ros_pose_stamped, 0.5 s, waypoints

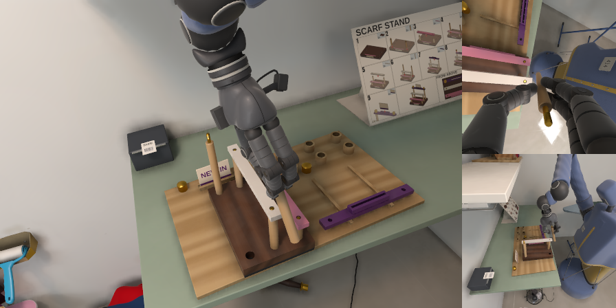R 467 106 238, -28 -22 -93, -91 -25 33, 4, tips 0 -13 176, 15 12 178, -15 15 178. Base. Camera 90 203 607, 78 -7 -62, -19 -97 -12
pose: {position: {x: 0.4668, y: 0.1056, z: 0.2382}, orientation: {x: 0.788, y: -0.588, z: -0.048, w: 0.174}}
gripper: {position: 0.0044}
thumb: {thumb_x: 0.0000, thumb_y: -0.0135, thumb_z: 0.1760}
index: {index_x: 0.0152, index_y: 0.0120, index_z: 0.1777}
middle: {middle_x: -0.0152, middle_y: 0.0148, middle_z: 0.1779}
base: {forward: 0.0000, left: 0.0000, turn_left: 0.000}

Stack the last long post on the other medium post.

pose: {position: {x: 0.4642, y: 0.1549, z: 0.2047}, orientation: {x: 0.784, y: -0.619, z: -0.006, w: 0.057}}
gripper: {position: 0.0000}
thumb: {thumb_x: 0.0000, thumb_y: -0.0076, thumb_z: 0.1737}
index: {index_x: 0.0152, index_y: 0.0077, index_z: 0.1762}
middle: {middle_x: -0.0152, middle_y: 0.0093, middle_z: 0.1759}
base: {forward: -0.0001, left: 0.0000, turn_left: 0.000}
